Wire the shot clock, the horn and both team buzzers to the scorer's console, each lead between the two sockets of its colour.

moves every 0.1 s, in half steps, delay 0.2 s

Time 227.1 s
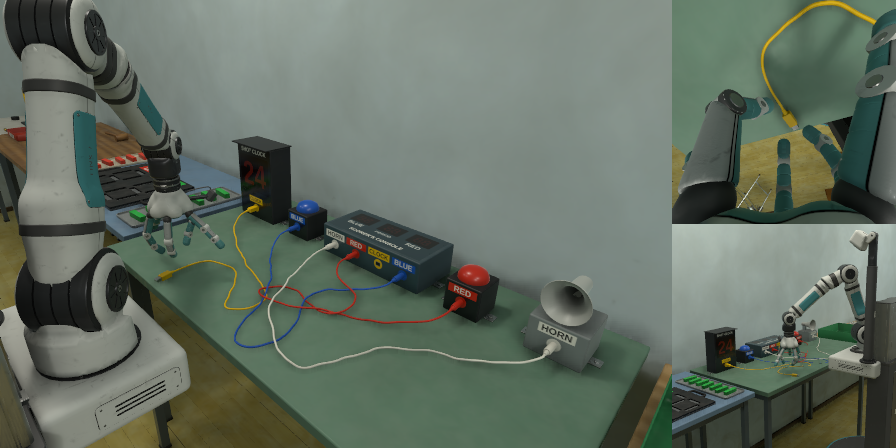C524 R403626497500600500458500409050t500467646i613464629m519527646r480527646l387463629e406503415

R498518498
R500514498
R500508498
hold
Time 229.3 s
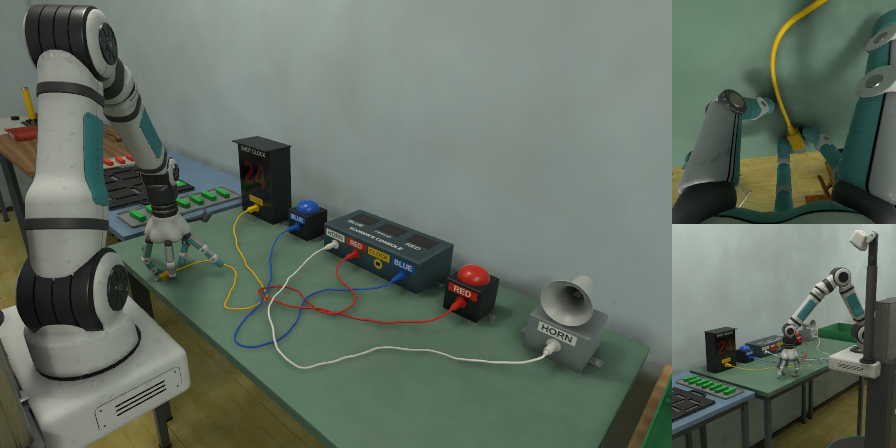C524 R400641498500600500469500405050t500468646i613464629m519527646r481526646l387463629e405507425

Rt500518491i494502505m490486493r510486493l506502505
Rt500513494i494502505m492489494r508489494l506502505
Rt500508497i494502505m492492495r508492495l506502505
Rt500504500i494502504m492494497l506502504
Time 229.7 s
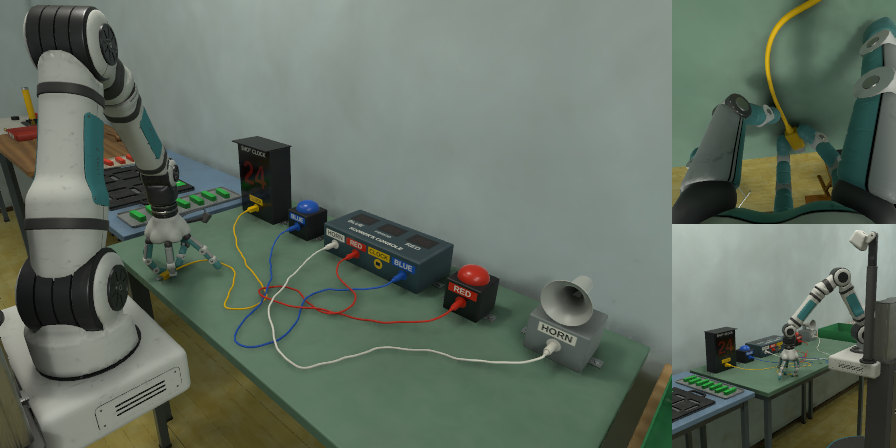C524 R400642498500600500469500405023t500485638i607465634m515516642r485515642l393465634e405507425

Rt500503500i494502504m491495497r508495497l506502504
Rt500503499i494502504m491495497r509495497l506502504
R500496498t500504498i493502504m490494496r509495497l507502504
R500492498t500505498i493502504r510494496l507502504
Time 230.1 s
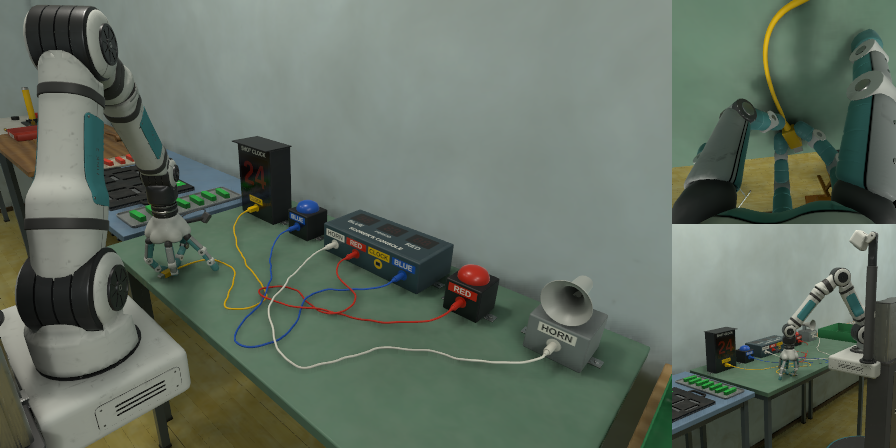C524 R400642498500600500469500405017t500489639i600468639m515512642r486512641l400467639e405507425

R502482498t500505498i494502503m489494495l507502504
R502470498i495502502m489494494r510495495l506502503
R502462498t500504499i496501502m488494494r510495495
R500458498m488493494
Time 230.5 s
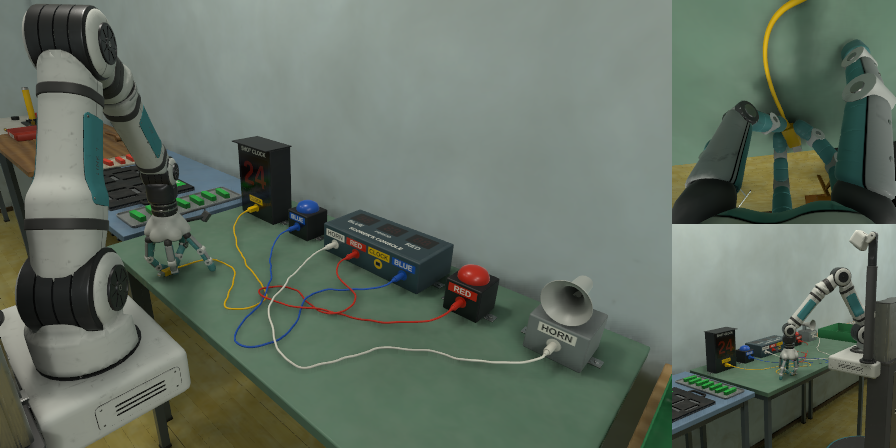C524 R400639498500600500469500405013t500492638i592470644m515511643r486509642l408470644e405506423

R500460498r511495495
R500468498t500504498r511494495
R500480498t500505497m487492494
R500488498
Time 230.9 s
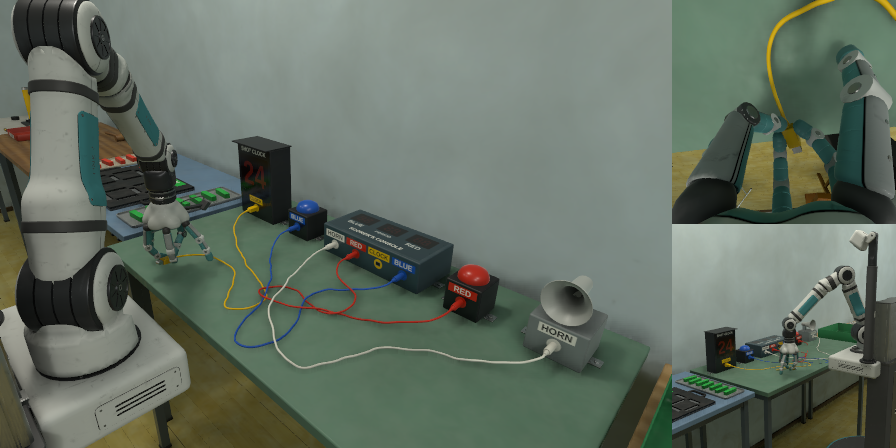C524 R400632498500600500469500405012t500492639i589471645m515511643r487509642l411471645e406505419

Rt500506496m487492493r512494494
R502496498t500507496
hold
Rm486492492
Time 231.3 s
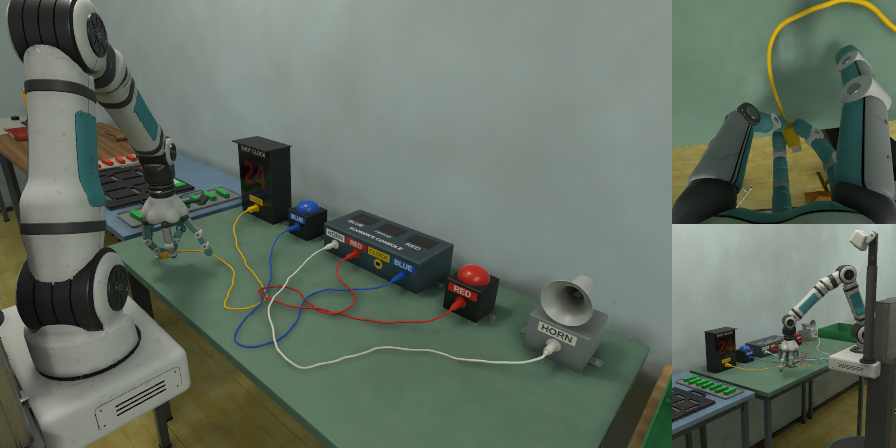C524 R400629497500600500469500405012t500492639i589471645m515510644r487508643l411471645e406504417

Rm486491492
R502504500t500508495
R502510502
R505520505r512495494
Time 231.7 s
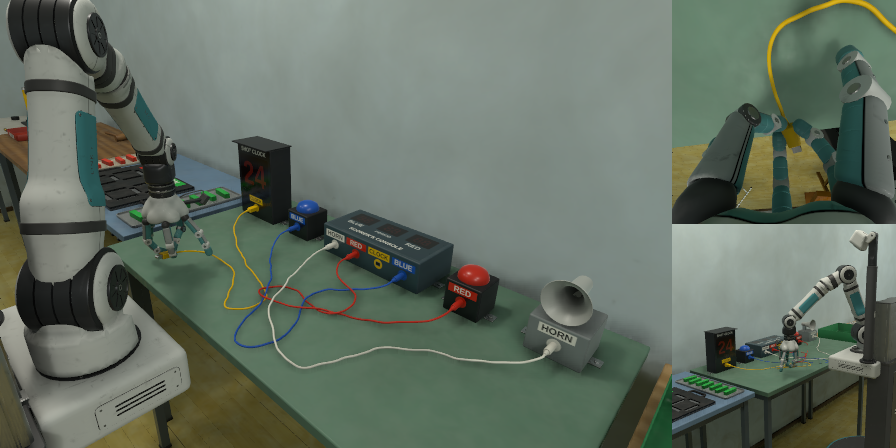C524 R400629498500600500469500405011t500492640i589471645m515510644r487508643l411471645e406504417

R507530507
R507536509
R507534507m485490491
R505526505r513495495
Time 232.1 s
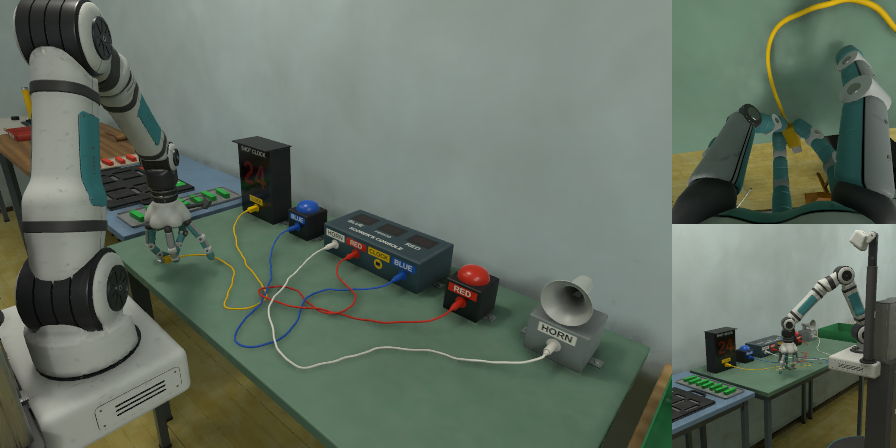C524 R401635499500600500469500405011t500493640i589471645m515510644r487508643l411471645e406506423

R502520502
R502512500r513495494
R502508498m488490492r509493494
Rt500504498m494496497r505498498
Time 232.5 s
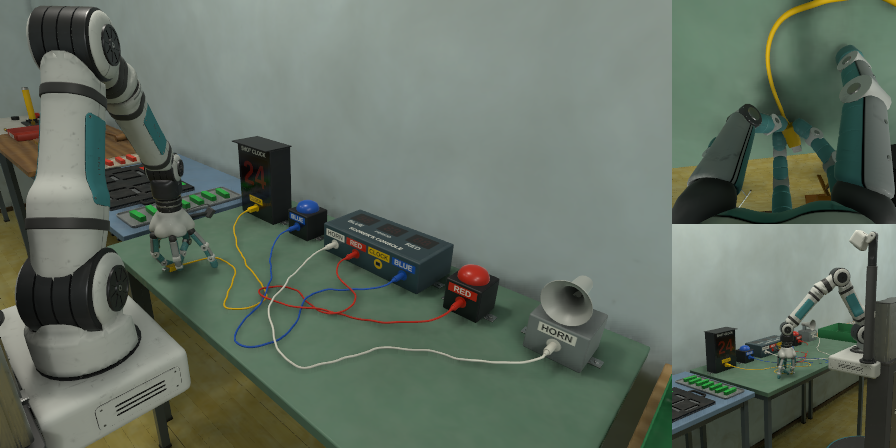C524 R402641501500600500469500405011t500492640i589471645m515510644r487508644l411471645e406508427

R500500498t500499500m500501500r500501500
hold
Rm500501500r500501500
Rt500498500r500501499
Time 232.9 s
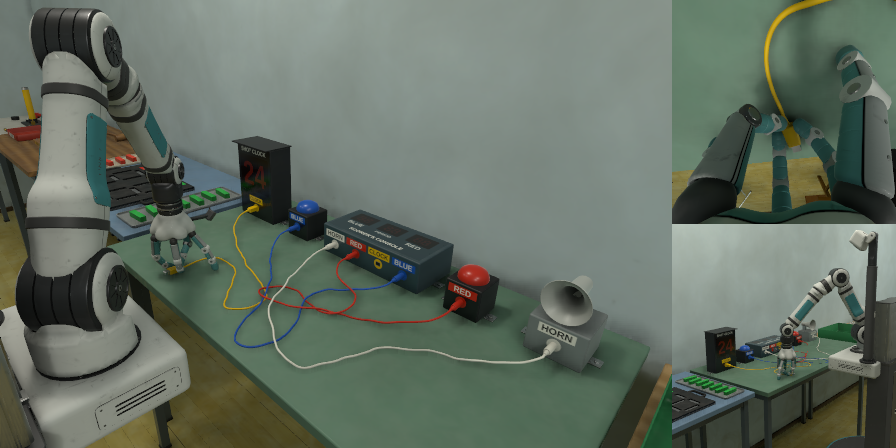C524 R402641501500600500469500405013t500492640i589471645m516511645r486508644l411471645e406508427

Rt500497501m500501500r499502500
Rt500491502i504499498m502506500r497507500l496499498
Rt500483505i513496492m504512501r495514502l486496492
Rt500481505i518494489m504515501r495516502l484495491
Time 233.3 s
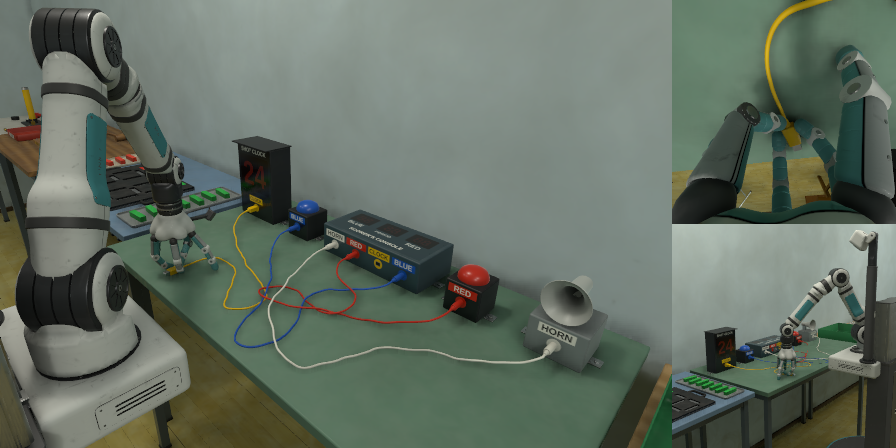C524 R402641501500600500469500405017t500490640i589471645m517512645r485509644l411471645e406508427

Rt500486504i516495490m502510501r497512502l485495490
Rt500492502i511496491m501506501l489496492
Rt500496501i506498494m500503501l492497493
R502498500t500497501m500503501r500501501
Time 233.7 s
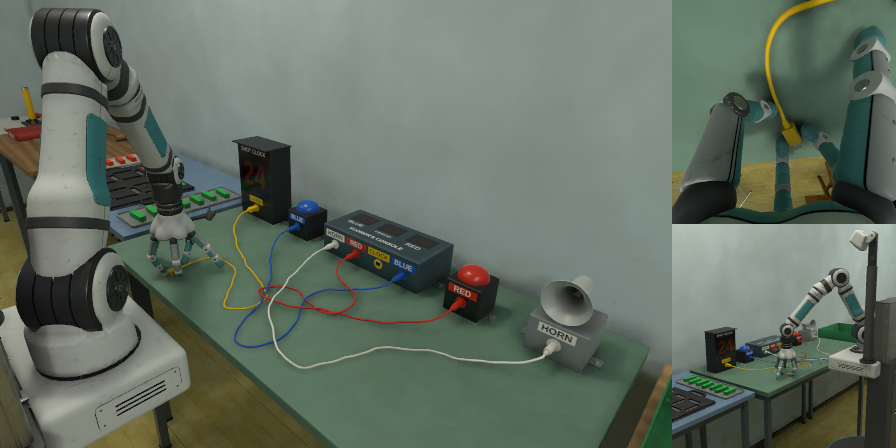C524 R402641501500600500469500405046t500470646i607465634m520525646r480525646l395466635e406508427

R504498503t500497501i506498494
R505498505t500499500i507498494l497499497
R505498507l497499498
R507496505i504499496
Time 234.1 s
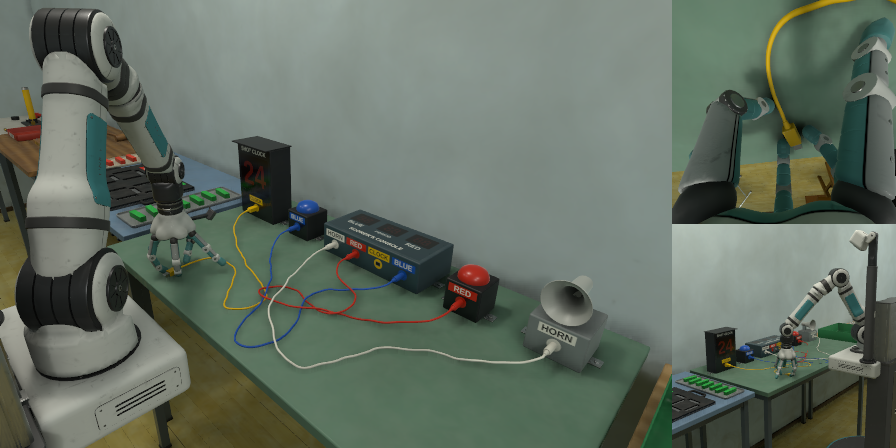C524 R402641501500600500469500405051t500467647i608464633m519528647r480526647l391464632e406508427

R505496505m500499500l498499498
hold
R502498500i502499498l499500499
Rm500499500
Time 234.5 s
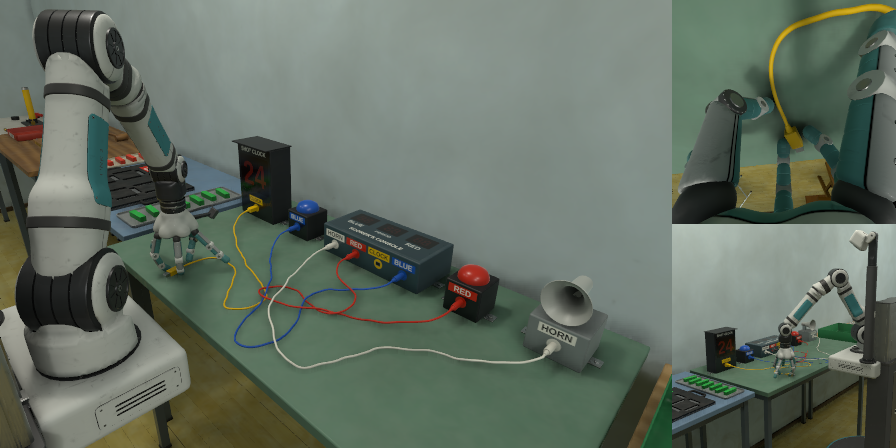C524 R403641503500600500469500405051t500467646i610464631m519528647r480526647l388463630e406509428

hold
hold
R498500498500496500500
R496500499500488500500
